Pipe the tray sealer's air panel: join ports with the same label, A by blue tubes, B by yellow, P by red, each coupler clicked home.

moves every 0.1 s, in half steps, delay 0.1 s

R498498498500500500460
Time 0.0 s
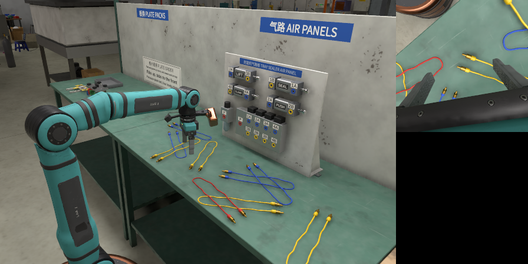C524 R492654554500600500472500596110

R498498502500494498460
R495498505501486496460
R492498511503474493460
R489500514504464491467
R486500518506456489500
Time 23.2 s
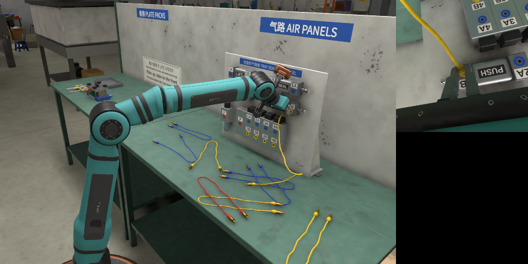C524 R596612551561563548438500579013

R509498508
hold
hold
hold
hold
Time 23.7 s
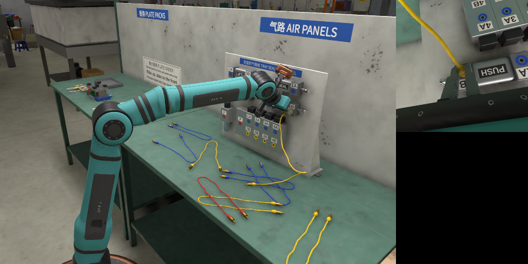C524 R597612552561564547439500579013

hold
R505498505
R509500508
R512500510
R516502511
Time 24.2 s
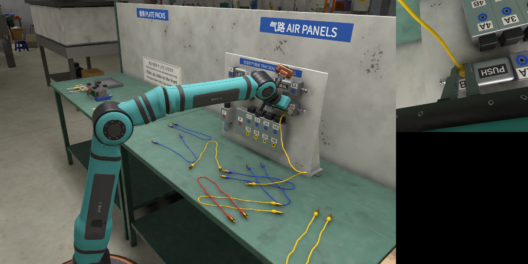C524 R597612552560564547439500579013

hold
R514502511
hold
hold
hold
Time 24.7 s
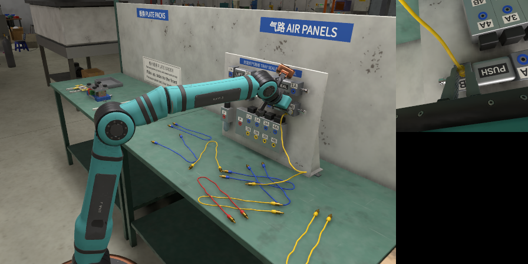C524 R598612553560564547438500579013

hold
hold
R511502508
R512504510
R514504511
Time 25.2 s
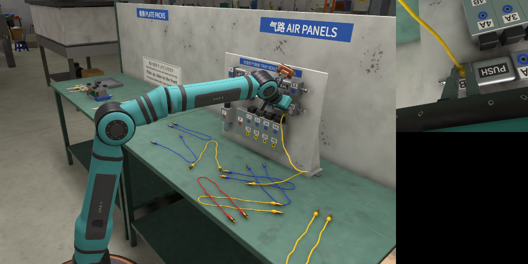C524 R598612553560564547438500579013

R516504513
hold
hold
hold
hold
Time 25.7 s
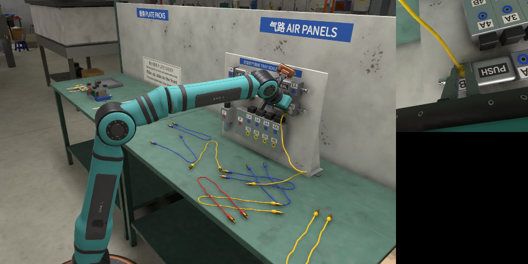C524 R598611553560565547438500579013

hold
hold
R505502505
R496498497
R494496497
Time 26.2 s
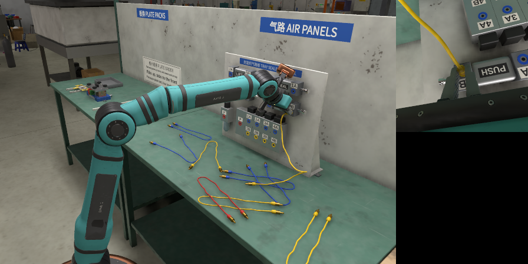C524 R598612553560564547439500579013

R494496497
hold
hold
hold
hold
